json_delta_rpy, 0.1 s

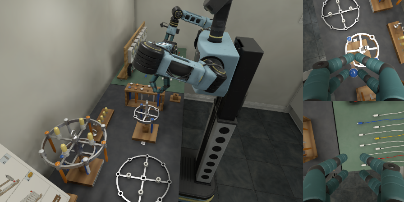R 302 -441 351, 20 -2 -98, -10 -100 0, 22, tips 18 -19 131, 19 19 131, -19 19 131, -19 -19 131. L 293 115 304, 13 39 -91, 96 -26 2, 0, tips 19 9 128, 19 -6 127, -19 -15 130, -19 16 130. Base. Camera 215 909 854, 11 -78 -61, -98 -17 4

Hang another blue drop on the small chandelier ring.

{"right": {"position": {"x": -0.1, "y": 0.3, "z": 0.2}}, "left": {"position": {"x": 0.3, "y": -0.2, "z": -4.8}}}
